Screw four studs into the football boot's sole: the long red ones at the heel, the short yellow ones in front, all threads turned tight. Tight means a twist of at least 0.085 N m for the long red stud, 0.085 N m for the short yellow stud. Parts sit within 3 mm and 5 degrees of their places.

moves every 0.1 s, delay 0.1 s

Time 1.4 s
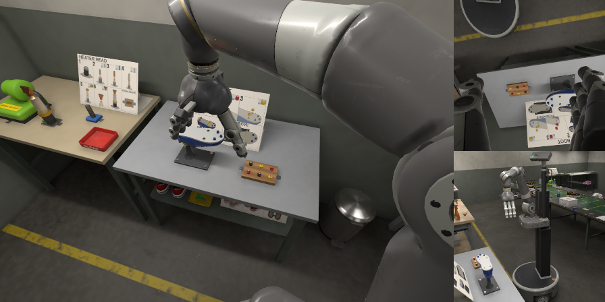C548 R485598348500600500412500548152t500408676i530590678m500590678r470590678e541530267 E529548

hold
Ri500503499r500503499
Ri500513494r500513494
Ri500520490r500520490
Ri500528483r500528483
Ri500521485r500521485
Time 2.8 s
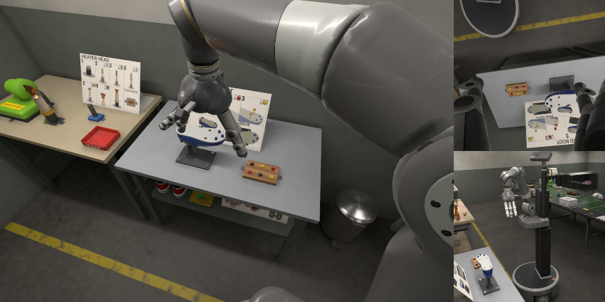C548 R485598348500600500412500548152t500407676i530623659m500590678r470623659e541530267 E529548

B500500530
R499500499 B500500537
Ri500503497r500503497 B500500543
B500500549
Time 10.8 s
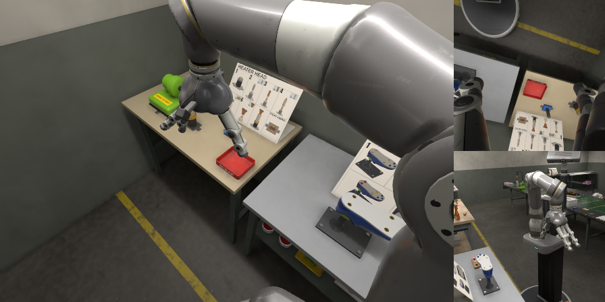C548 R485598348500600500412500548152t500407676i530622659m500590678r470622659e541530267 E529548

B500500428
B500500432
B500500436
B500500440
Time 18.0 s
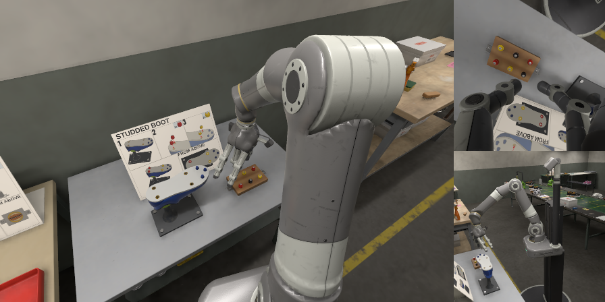C546 R511656386500600500440500420026t500474675i530624657m500524678r470624657e527534304 E486546

R501518500e500519500
R501518500e500519500
R500519500e500520500
R500519500e500520500
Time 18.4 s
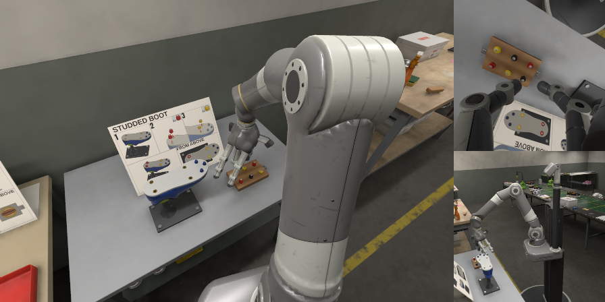C546 R511656386500600500440500420026t500474675i530624657m500524678r470624657e527534304 E486546

R500519500e499520500
R500520500e499520500
R500519500e500520500
R500519499e500520500
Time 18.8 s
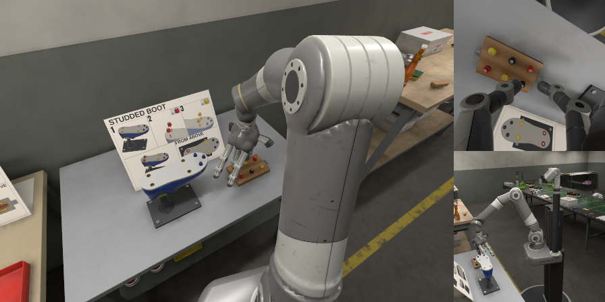C546 R511656386500600500440500420026t500474675i530624657m500524678r470624657e527534304 E486546

R500519500e500520500
R500517500e500520499
R500512500e500517497
R500505500e500509498
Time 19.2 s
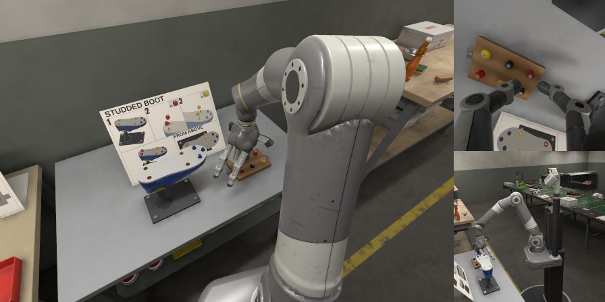C546 R511655386500600500440500420026t500474675i530624657m500524678r470624657e527534303 E486546

hold
hold
hold
hold
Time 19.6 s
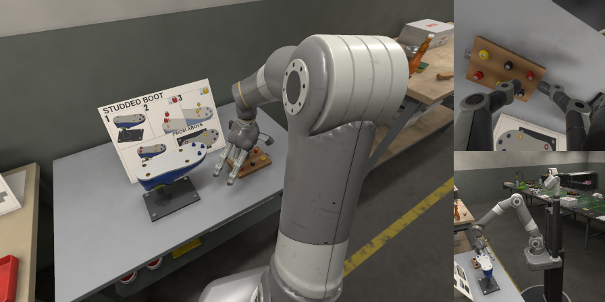C546 R511654386500600500440500420026t500474675i530624657m500524678r470624657e527533303 E486546

R500509499
R499516499
R499517499
R500514499
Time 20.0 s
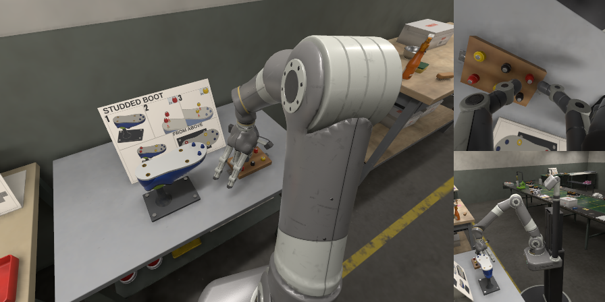C546 R511660385500600500440500420026t500474675i530624657m500524678r470624657e527534306 E486546

R500510500
R500507501
R500504500
R500502499
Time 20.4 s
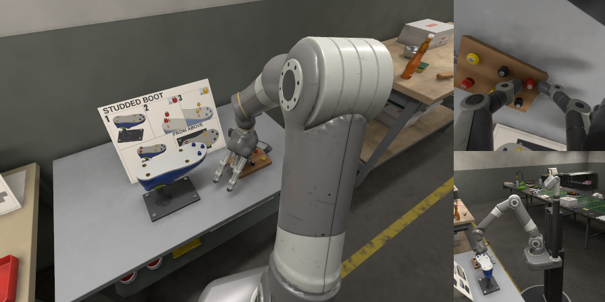C546 R511663385500600500440500420026t500474675i530624657m500524678r470624657e527535308 E486546

hold
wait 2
R500500501
Rt500503500m500496500
Rt500504500m500495500
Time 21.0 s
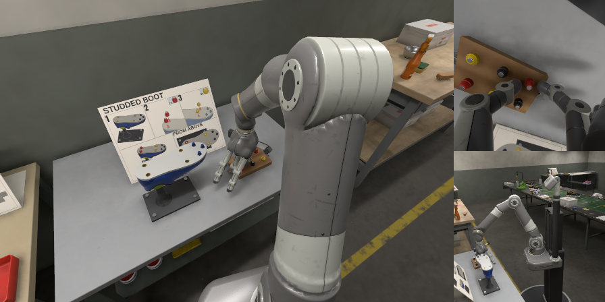C546 R511663386500600500440500420026t500474676i530624657m500524678r470624657e527535308 E486546

Rt500504500m500495500
Rt500504500m500495500
Rt500504500m500495500
Rt500504501m500495500
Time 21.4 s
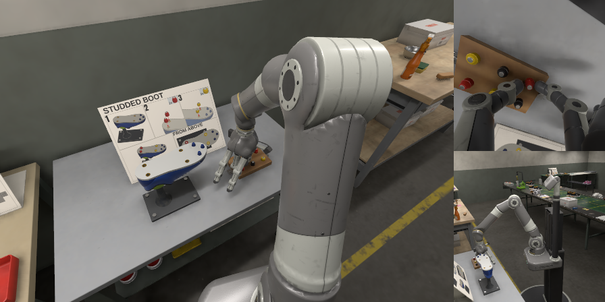C546 R511663386500600500440500420016t500479675i530624657m500518678r470624657e527535308 E486546

Rt500504501m500499500
Rt500501500m500497499
R500501500499500500500t500503498i500497503m500492497r500496503
R500501500i500493506m500491496r500493506
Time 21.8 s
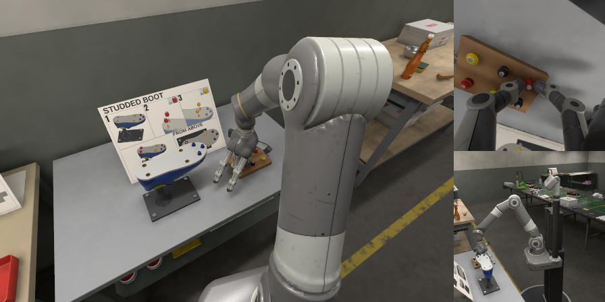C546 R511663386500600500440500420012t500481676i530624657m500517679r470624657e527535308 E486546

Rt500505498i500493506m500490497r500492506
Ri500492506m500491497r500492506
Ri500492506r500492506
Ri500492506r500492505
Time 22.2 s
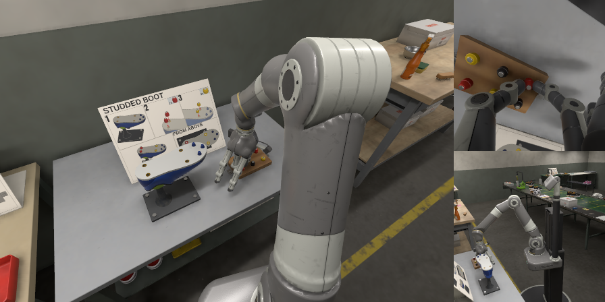C546 R511663386500600500440500420010t500481676i530616664m500515678r470615664e527535308 E486546

Ri500492505r500492505
Ri500492505r500492505
R500497500
R500493500i500494504r500495503
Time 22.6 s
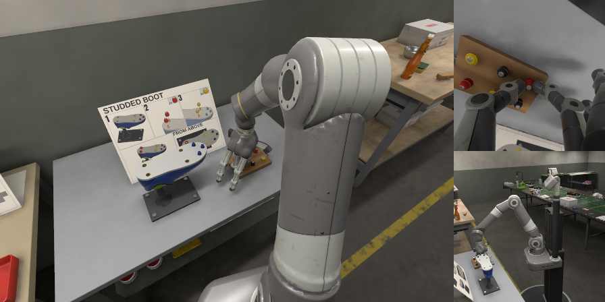C546 R511663386500600500440500420010t500481676i530606671m500515678r470605670e527535308 E486546

R500490500r500495503
R500488500
R500482499500498500500
R499475498500495500500i500501499
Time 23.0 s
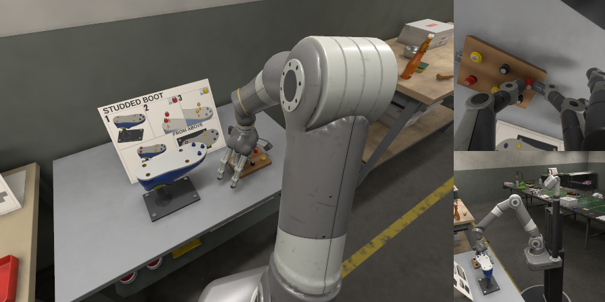C546 R511658385500600500440500420010t500481676i530601674m500515678r470600674e527533305 E486546

R497466493500493500500
R493460486500492500500
R486455477500491500500i500498500
R480454470499491500500
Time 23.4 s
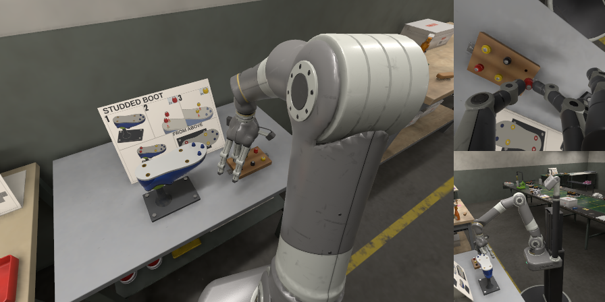C546 R509642381500600501450501413010t500481676i530602673m500515678r470600674e526529291 E486546

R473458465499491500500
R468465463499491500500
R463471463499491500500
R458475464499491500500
